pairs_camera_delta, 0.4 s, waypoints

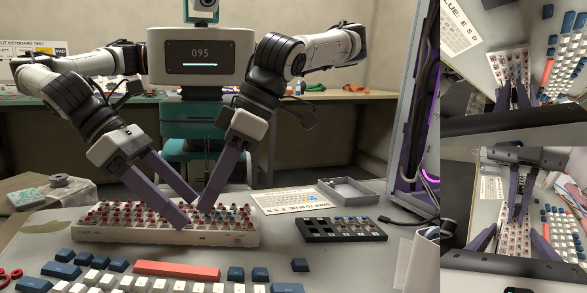R -59 101 486, 70 71 11, -4 19 -98, 93. L -23 93 482, -44 88 19, -4 19 -98, 16. Base. Camera 270, 1 -96 -27

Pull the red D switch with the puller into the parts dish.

R: position x=+0 y=+11 z=+5 rotation rx=+0.0 ry=-0.3 rz=+0.6 grip=+1 | L: position x=-3 y=-5 z=-3 rotation rx=+0.0 ry=+0.6 rz=-3.1 grip=-15 | base forward=+0 left=+0 turn_left=+0.0
